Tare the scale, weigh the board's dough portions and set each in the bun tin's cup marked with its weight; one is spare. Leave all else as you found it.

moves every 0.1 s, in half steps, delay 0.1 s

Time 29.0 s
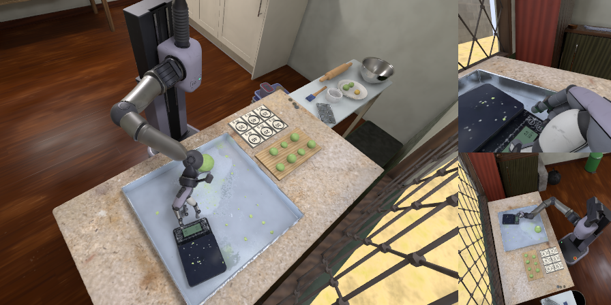C554 R486695319542572446421500438039t514507605i513580607m506537562r492534556e423656398

Rt500493499
hold
Rt500499500
R501498503t500502500i500498500
R516494515500496500500t499510501i499489500
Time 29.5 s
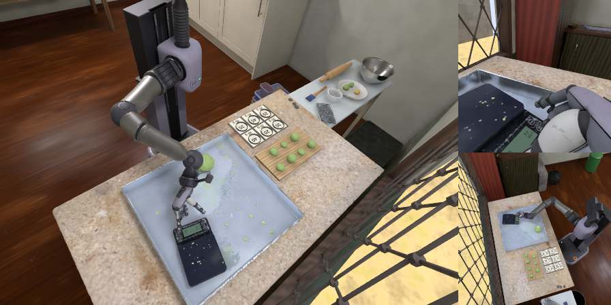C554 R486695319542572446421500438059t513489603i513585605m506537562r492534556e423656398

R535488532501488498500t500513501i500489500
R561482555499480497500t500511500i500492499
R580480573499474497500t500508499i500499499e507496498
R594480585499470497500i500499500e517492496
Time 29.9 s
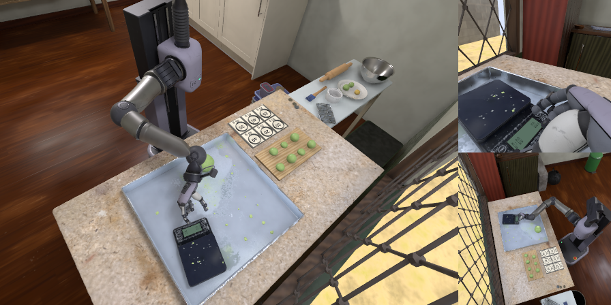C554 R492694325547572449426500433039t513503605i513573605m506537562r492534556e423655398

R600482591498468499500t500503500i500496500m500500499r500500499
R603484594499468497500t500501500i500499500m499500500r500501500
R603490594499466497500r500500501
R603494594499466497500m500500501r500500501
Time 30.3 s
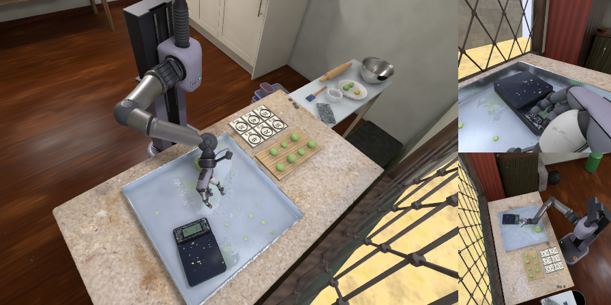C554 R509691339556571457438500421035t513506604i513571605m505537562r492534555e426653397

R603496594501466498500
R603498594501466498500
R603498594499466497500
R603500594499466497500
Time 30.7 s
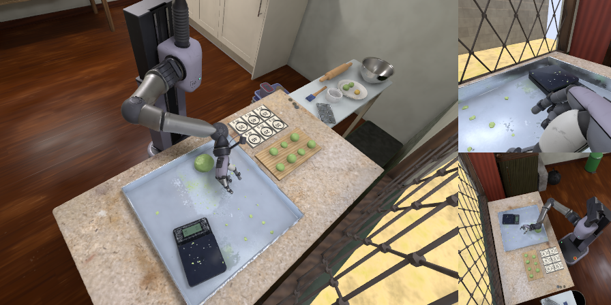C554 R526691354564570468454501411035t513506604i513572605m505537563r492534556e434649396

R603502594499466497500
R604504593499466497500
R604506593499468497500e576486507
R604508593499468497500
